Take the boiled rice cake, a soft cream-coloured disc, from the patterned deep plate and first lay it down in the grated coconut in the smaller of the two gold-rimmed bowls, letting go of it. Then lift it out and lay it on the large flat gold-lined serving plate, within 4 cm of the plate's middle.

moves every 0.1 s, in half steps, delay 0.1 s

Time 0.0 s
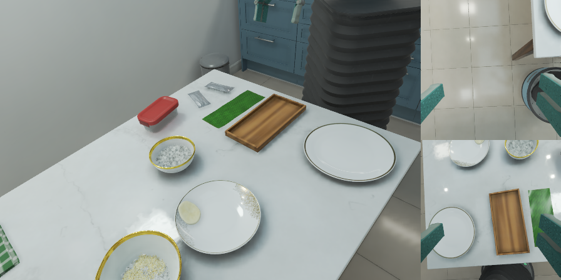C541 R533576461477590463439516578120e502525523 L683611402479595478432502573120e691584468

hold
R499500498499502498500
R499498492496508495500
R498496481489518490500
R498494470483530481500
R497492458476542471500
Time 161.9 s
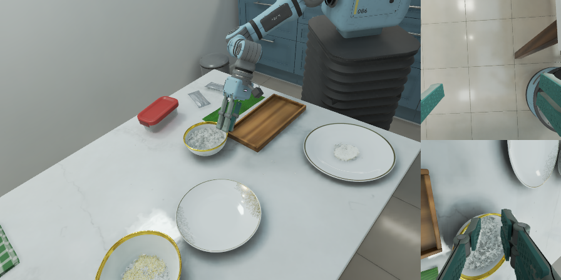C541 R491641431463583459439445444029e507606514 L683647402479595478432502573120e692620468

R494502570521522484500
R495510553516516486500
R495520533511510491500
R495530518507506495500
R494534507
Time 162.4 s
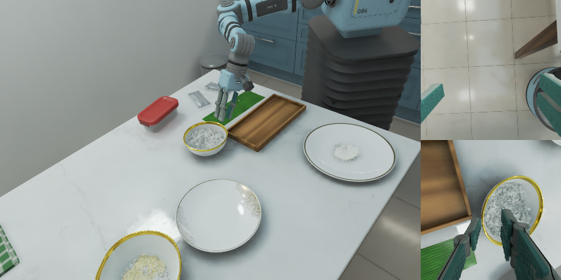C541 R489643447468592477424461448029e501587520 L683647402479595478432502573120e692620468

R496522502504502498500
hold
R500500500500500500500
hold
hold
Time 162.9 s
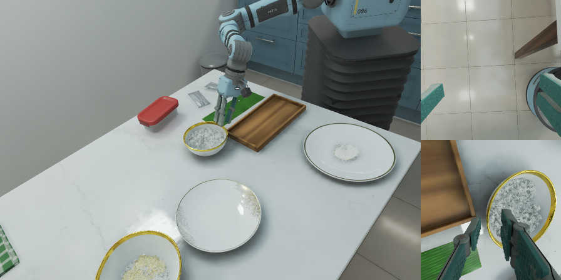C541 R488648448469593480423463449029e502594519 L683647402479595478432502573120e691620468

R498508501
R497518497
R497522497502500499500
R497522497
R497520497
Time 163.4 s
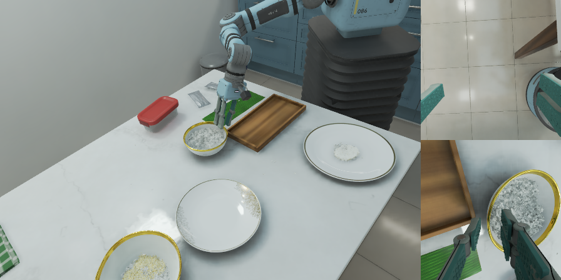C541 R488651447470593480423464448029e504598519 L683647402479595478432502573120e691620468

R497518499500500500487
R497512499
hold
R500500500500500500500
R500500500
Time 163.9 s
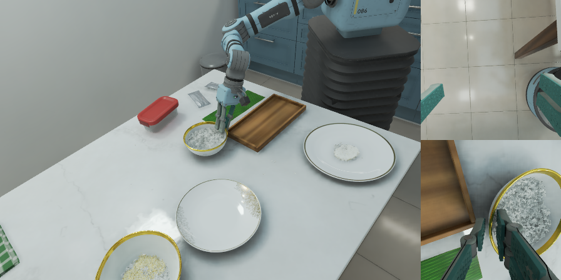C541 R487655447470593480422464448016e505603518 L683647402479595478432502573120e692620468

R500500500500500500493
hold
hold
hold
R499500498
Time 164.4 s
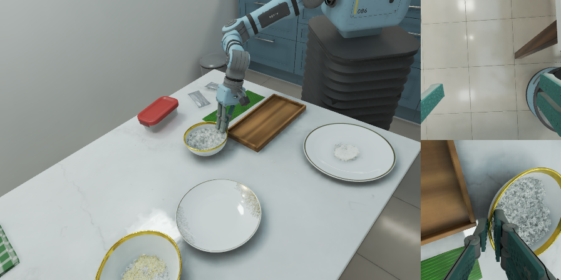C541 R487655447470593480422464448008e505603518 L683647402479595478432502573120e691620468

R494500496
R485500491
R481500487
R476500484
R470498482
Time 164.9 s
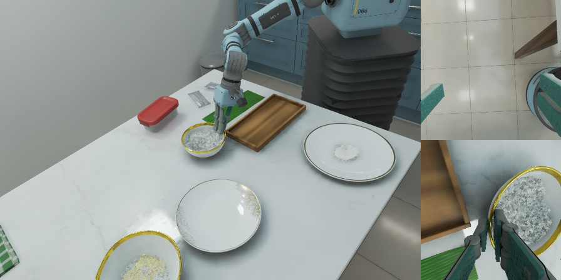C541 R484655445470594481422465448008e507606516 L683647402479595477432502573120e691620468

R469498479
R469500479
R467500480
R467498480
R467498480
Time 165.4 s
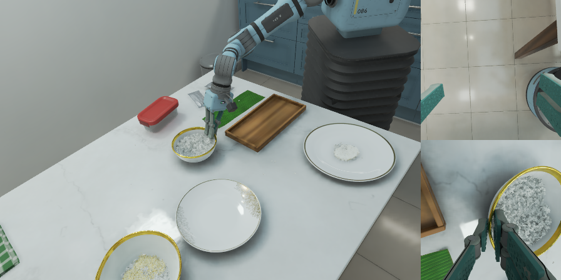C541 R476655440471594481422465448008e510610508 L683647402479595477432502573120e691620468

R466498478
R466498478
R469498479
R472498482
R476498484
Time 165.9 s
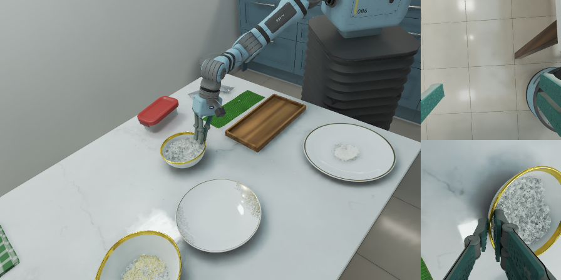C541 R467655435471594481422465448008e514609497 L683647402479595477432502573120e691620468

R481498487
R487498490
R493498494
hold
hold
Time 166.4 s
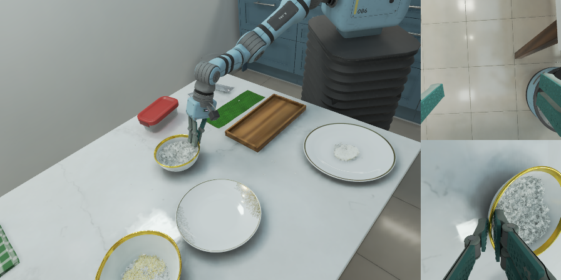C541 R463655432470594481422465448008e516606490 L683647402479595478432502573120e691620468

R500500500
hold
hold
hold
R500498500500500500508
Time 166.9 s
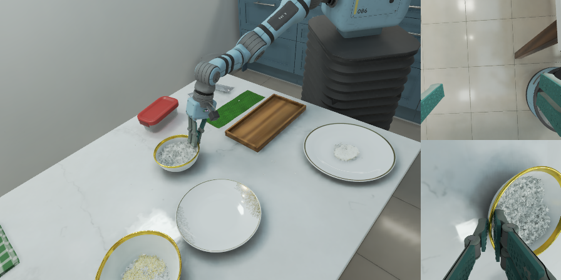C541 R463655432470593480422464448008e516606490 L683647402479595478432502573120e691620468

hold
hold
hold
R500500500500500500512
hold
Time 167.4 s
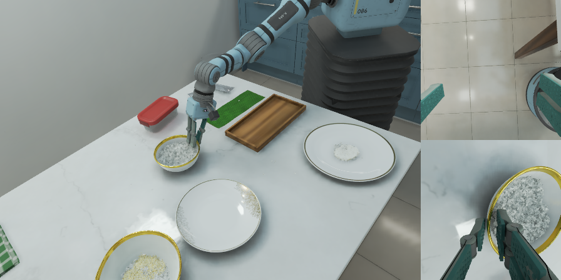C541 R462655432470593481422464448018e516606490 L683647402479595478432502573120e691620468

hold
hold
R503490503
R507476506
R511464510
R514458511500500500503
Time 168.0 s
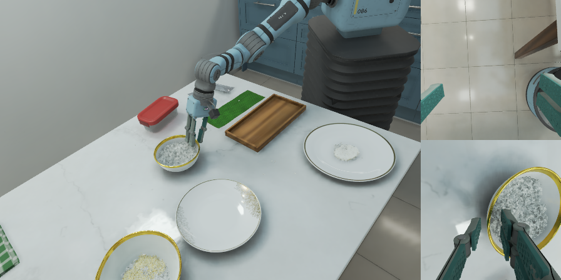C541 R463652432470593480422464448028e516606491 L683647402479595478432502573120e691620468

R514462511497502503516
R513468510492506512500
R516470511487510521527
R520466515485512526500
R523464518483514527530
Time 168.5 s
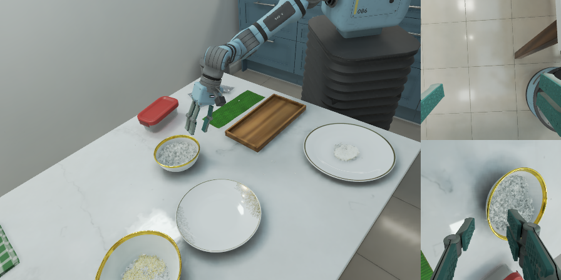C541 R467643435460589477424454454052e511607502 L683647402479595478432502573120e691620468

R524464516483512527500
R521470513486510524518
R515478509491508515500
R507486506495506509500
hold
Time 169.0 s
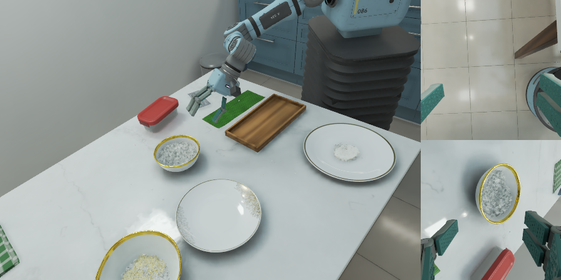C541 R473634438438573471434432469090e507605514 L683647402479595478432502573120e691620468

hold
hold
hold
hold
hold
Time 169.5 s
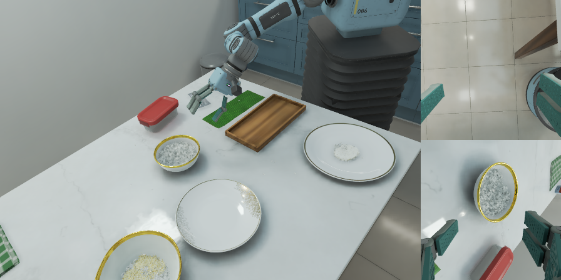C541 R473634439437572472434431470090e507605514 L683647402479595478432502573120e691620468

hold
hold
hold
hold
hold
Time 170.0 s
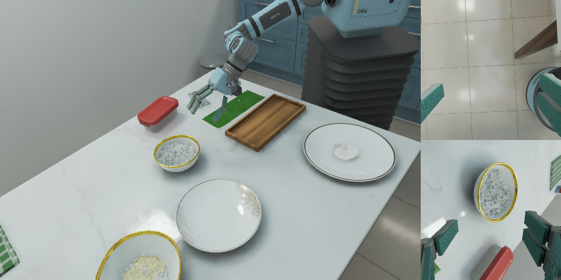C541 R473634439437572472434431470090e507605514 L683647402479595478432502573120e691620468

done
